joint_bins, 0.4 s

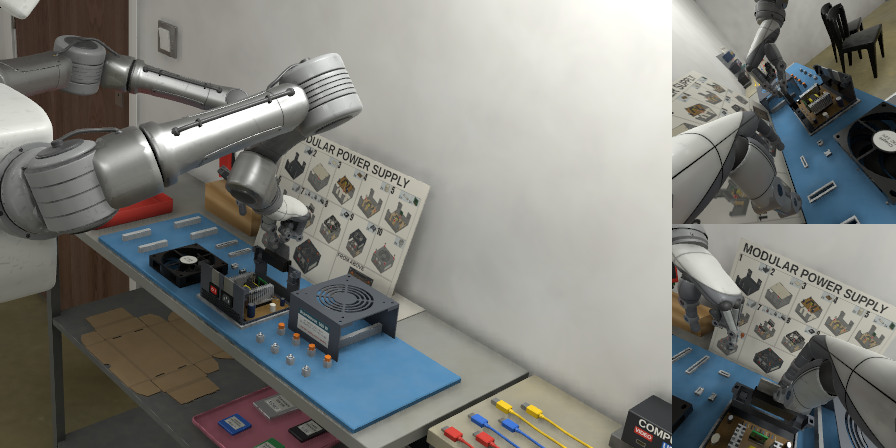R joints 103 36 -112 99 -132 46 -61, 653 -6 130, 10 23 -97, 99 -5 9, 0, tips 18 45 134, 18 57 135, 7 48 68, -11 46 60. L joints 78 47 -81 73 125 -57 -63, 716 161 110, 0 0 -100, 2 100 0, 46, tips 12 -8 134, 16 -93 135, 7 -47 80, -11 -44 71. Torso joints 782. Base. Camera -435 -1270 922, 64 65 -41, 74 -67 9

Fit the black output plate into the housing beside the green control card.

116 124 130 125 113 129 136 1 128 128 128 128 128 128 128 128 128 128 128 128 128 128 128 128 128 128 128 112 128 128 128 128 128 128 128 128 128 128 128 128 128 128 128 128
